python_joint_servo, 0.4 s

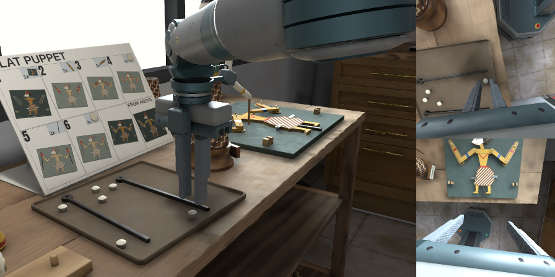R joints 106 33 -79 129 -67 97 -82, 416 -112 286, 0 0 -100, 0 -100 0, 128. L joints 89 86 -100 117 84 -79 -55, 438 520 51, 1 0 -100, -100 -5 -1, 24. Torso joints 618. Base. Camera -6 1007 365, 61 -73 -31, -77 -64 0
right.servo_j([1.857, 0.579, -1.382, 2.243, -1.167, 1.685, -1.431])
right.gripper.move(0.128)
left.servo_j([1.546, 1.494, -1.749, 2.037, 1.471, -1.382, -0.967])
left.gripper.move(0.024)
torso.move(0.618)
base.move(0.000, 0.000, 0.000)

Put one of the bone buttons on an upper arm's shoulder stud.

left.servo_j([1.514, 1.487, -1.765, 2.022, 1.449, -1.339, -0.969])
